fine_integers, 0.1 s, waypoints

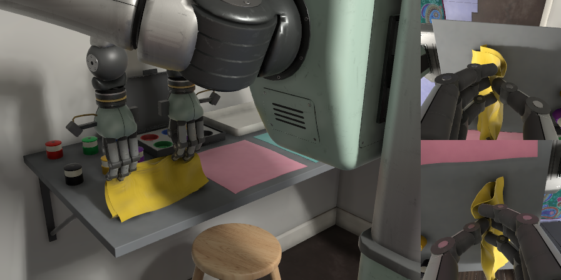R 429 61 95, 0 0 -100, -100 1 0, 0, tips 0 -11 145, 23 -6 141, 0 6 148, -23 -4 144. L 429 226 95, 0 -1 -100, 100 -1 0, 0, tips 0 11 145, 23 -1 142, 0 -7 148, -23 4 144. Base. Camera -349 582 479, 74 -57 -35, -61 -79 -1
42934,6113,9514,-22046,22357,-4,6,0,-1143,14478,2303,-621,14138,0,634,14766,-2303,-372,14441,42868,22565,9534,22318,22028,-85,0,0,1059,14473,2303,-118,14188,0,-658,14775,-2303,441,14399,0,0,0

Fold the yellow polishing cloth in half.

44174,6072,8763,-22070,22411,85,0,0,1137,13238,2303,-670,14128,0,-1092,13971,-2303,-1064,14058,44093,22617,8769,22301,22055,-150,0,0,-1251,13105,2303,-62,14154,0,1119,13980,-2303,1094,14063,14,29,-5
